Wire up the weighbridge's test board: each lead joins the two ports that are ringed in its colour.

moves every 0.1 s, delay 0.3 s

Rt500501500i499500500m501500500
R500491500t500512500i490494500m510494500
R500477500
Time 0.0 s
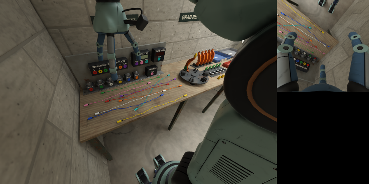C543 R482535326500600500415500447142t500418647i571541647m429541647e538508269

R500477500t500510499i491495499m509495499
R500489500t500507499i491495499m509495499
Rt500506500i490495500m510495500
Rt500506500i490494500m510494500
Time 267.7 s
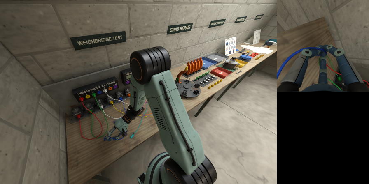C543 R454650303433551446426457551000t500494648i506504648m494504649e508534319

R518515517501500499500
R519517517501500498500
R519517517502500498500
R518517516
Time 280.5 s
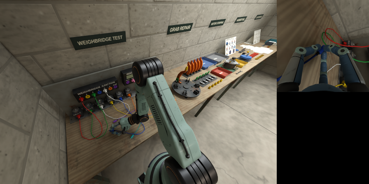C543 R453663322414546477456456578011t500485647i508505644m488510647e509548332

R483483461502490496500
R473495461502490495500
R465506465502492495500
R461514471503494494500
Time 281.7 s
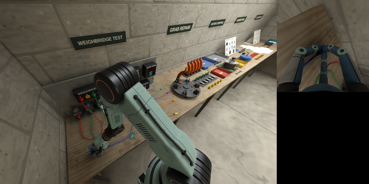C543 R427668289434565462429462559008t500486647i507504644m489511647e485541306

Rt500502499i503502501m501495498
hold
Rt500503499i500501500m503494498
Rt500502499i499500500m502495498
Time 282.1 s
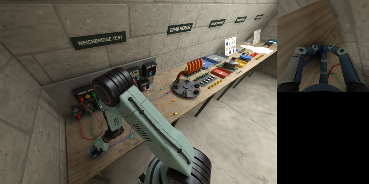C543 R426673289434565462429462559010t500486646i508504644m489511647e481546307

Rt500501500m501498500
Rt500499500i501500500m499501500
Rt500496500i503501500m497502500
Ri504502500
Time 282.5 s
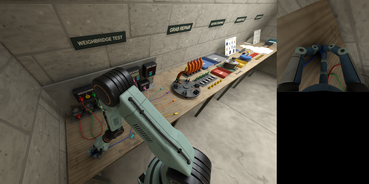C543 R426673289434565462429462559010t500486646i508505645m489511647e481546307

hold
R500499500t500497501m499500500
R500493500t500497501
R501486500t500497501
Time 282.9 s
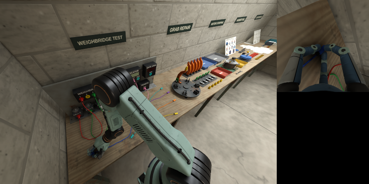C543 R426673289434565462429462559015t500485645i511506645m486513647e481546307

R505478502499500501500t500499500i502501501m499498500
R510475506499500502500i503502501m499497500
R517485512498500504500
R522498515497500505500i502501501
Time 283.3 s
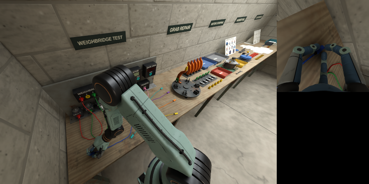C543 R427669289434565462429462559018t500482646i512507645m486513647e482544306

R519509513497500504500
R512512508498500503500i501501501m499499500
R506509504
hold
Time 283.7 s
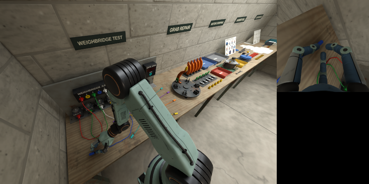C543 R434664294430560460431460561020t500482646i515509646m485510647e489540310

hold
hold
R496502497500502500500
R493503493500505500500
R490504491500507500500
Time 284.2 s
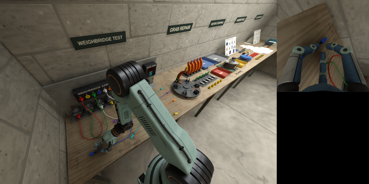C543 R436667295429558460432459561021t500482646i516509647m484509647e489544315

R489505491500508501500
R490509492500508501500
R492512493500506500500
R494512496
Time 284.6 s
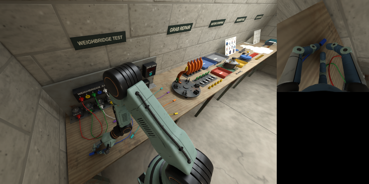C543 R433668293426558465437459566021t500482646i516509647m484509647e485546312

R497511498
R499507500
Rt500497502
Rt500495503
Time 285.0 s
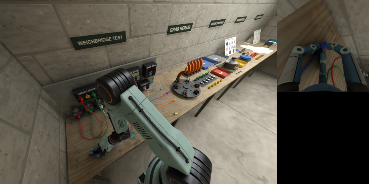C543 R430673291424557470442459570021t500482646i516509647m484509647e481549311

Rm497497501
Rt500500503i496497500m501495501
Rt500501502m502496500
Rt500502502i495497500m503495500
R499503500t500502501i495497500m503496500
Rt500498502i495497500m498498501
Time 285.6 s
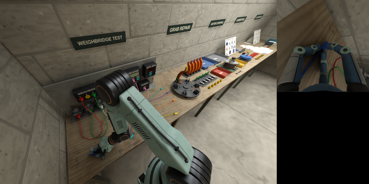C543 R430673290423557470442459570017t500486645i515509647m487511646e480550311

Rt500496501i495497500
Rt500501500i497498498m502496498
Ri496498497m504495498
R500503500500500500500
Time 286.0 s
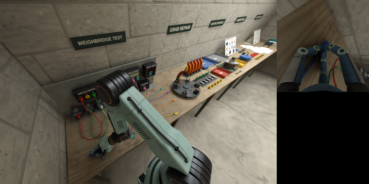C543 R430674290424557470442459570007t500491646i510506647m490509647e480551311

R500502500498500504500
R500502501497500508500t500502500i495497498
R501502501496500510500
R501501500496500510500
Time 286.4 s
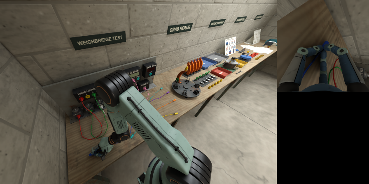C543 R430674290423557470442459570006t500491646i510505647m491508647e480551311

R500498500498500507500
R500495500499500503500i496498498m504495498
R500490500t500504498
R500485500i497499498
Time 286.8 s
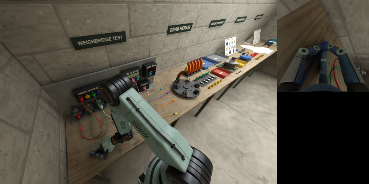C543 R430673290417545468448455573004t500490647i508504646m491508647e479558317

R500480500
R501479499
R500486499
R500495500
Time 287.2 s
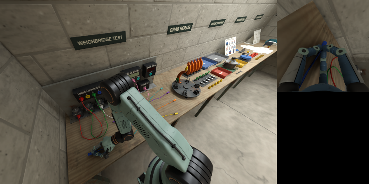C543 R430669291415542468449454573003t500490647i507503646m491507647e481556316

hold
hold
R501494506500502500500
R503487513500504500500
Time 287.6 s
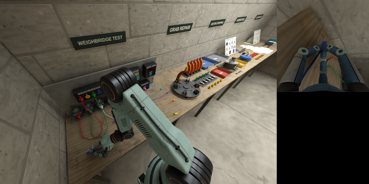C543 R430663291415542467449455573003t500490647i506503645m491507647e483550314

R504482519500505500500
R504478523500507500500
R506474526500509501500
R508471531500511501500
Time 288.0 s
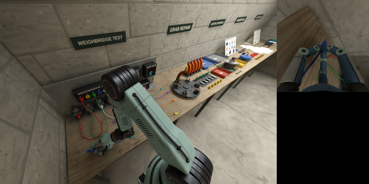C543 R431661293415542470451455575003t500490647i506503645m491507647e486547314

R509470535500513500500
R510469538500516500500
R512472538500518500500
R512476536500518501500
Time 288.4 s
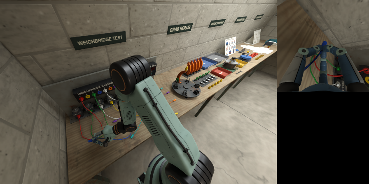C543 R433648307411542483463454581003t500490647i506503645m491507647e499534311

R512478535500518501500t500505498i497498499m505495497
R511479535500518500500i496498498m506494496
R509481531500519500500
R505485528500519500500
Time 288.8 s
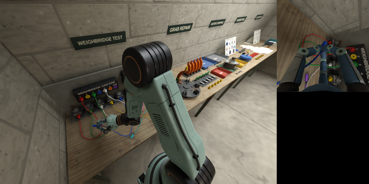C543 R437638322409542503482455587003t500490647i506503645m491507647e506526307

R502488525500518500500i496498498
R499491523500518500500
R497493521501519500500
R496494520501519500500
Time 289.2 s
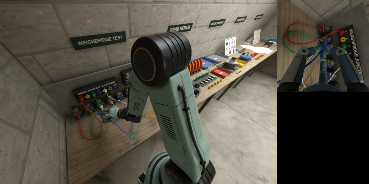C543 R441630336413542528507455589002t500490647i506503645m491507647e512520301

R496494519500519500500
R495495520500519501500
R493496519500518501500
R491497519500517500500
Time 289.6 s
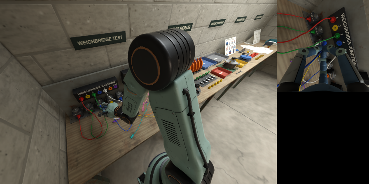C543 R441627347424541550530454584002t500490647i505503645m491507647e511519296

R491497517500516500500
R490499516500514500500
R489501517500511500500
R488502519500508500500t500504498i498499499m504495497
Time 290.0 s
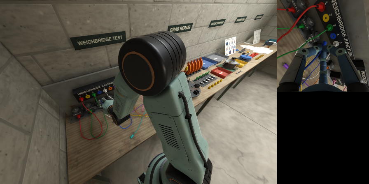C543 R438625356440541568552455573002t500490647i505503645m491507647e506520293

R489503517
R491503514501502500500
hold
R499500502
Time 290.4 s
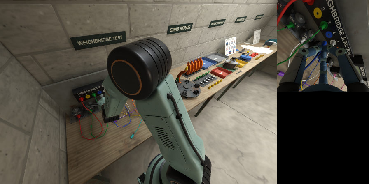C543 R433625365453541578563455563002t500490647i505503645m491507647e500523295

hold
hold
hold
R498500503
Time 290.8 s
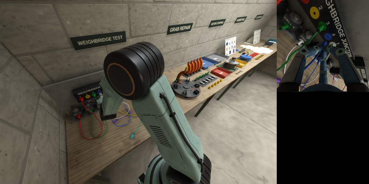C543 R432626368454541579564454562002t500490647i505503645m491507647e498525296

R495500507500501500500
R494501510
R494501510
R494500510501500501500
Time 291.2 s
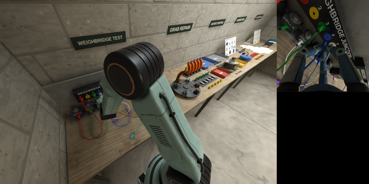C543 R431625369454540579564454561002t500490647i505503645m491507647e498525296

R495499508
R495500508
R496500507
hold
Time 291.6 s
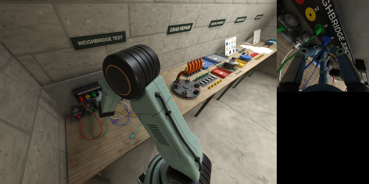C543 R428626373454540579565454561002t500490647i505503645m491507647e496527298

hold
Rt500505498i497498499m507495497
Rt500506497i497498498m507495496
hold
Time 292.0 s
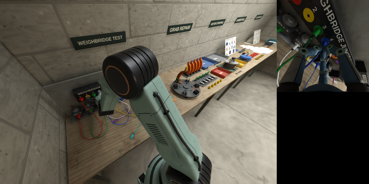C543 R427626375454540579565454561002t500490647i505503645m490506647e496528299

hold
hold
R498501503505500503500i496498498m508495496
R498501504510499506500t500507496i495497497m509494495
R497502505513499507500
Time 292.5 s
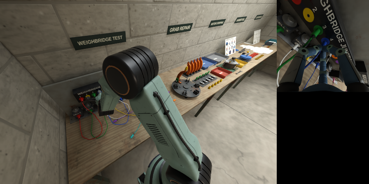C543 R427626375454540579565454561002t500490647i505503645m490506647e496528299

R497502505513499508500t500507497
R497502505513498508500
R496502507512498507500
R494501509508499505500
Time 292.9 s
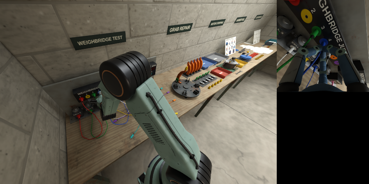C543 R427626375451525583568451555001t500491646i504503644m490506647e492531302

R491500512
R490499514
R491499514
R491500515
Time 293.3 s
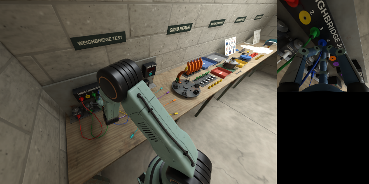C543 R426626377448510585571450550001t500492646i503503644m490508647e486539307

R492500514
R494500510t500505498i498498499m509494496
R497500507
R498500504
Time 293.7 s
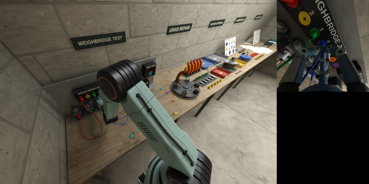C542 R426626377448510585571450550001t500491646i503503644m490507646e486539308

R500500501
R501500500i497497498m510493495
R501500499
R501500499
